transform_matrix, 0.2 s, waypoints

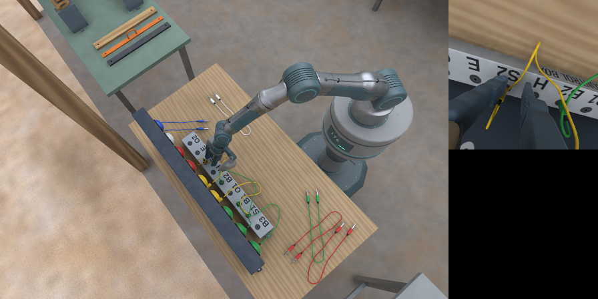R 705 -293 70, 36 0 -93, 0 100 0, 30. Base. Camera 836 157 1382, -15 -33 -93, -78 61 -9
matrix: -0.934 -0.001 0.358 0.705 -0.003 1.000 -0.004 -0.293 -0.358 -0.005 -0.934 0.070; gripper: 0.030
base: 0.000 0.000 0.000

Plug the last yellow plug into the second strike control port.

matrix: -0.934 -0.001 0.359 0.705 -0.002 1.000 -0.002 -0.295 -0.359 -0.003 -0.933 0.085
